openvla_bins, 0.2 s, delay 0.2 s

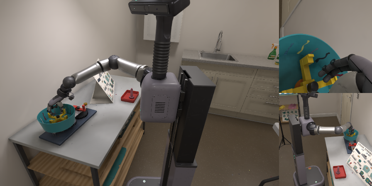R -483 118 896, -3 88 47, -91 17 -38, 27, tips 13 19 104, 20 59 106, 5 59 105, -9 33 55. Base. Camera 688, 3 -88 -47

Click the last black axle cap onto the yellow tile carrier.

128 128 129 128 128 128 54 128 128 128 128 127 127 128 128 128 128 128 128 128 128 128
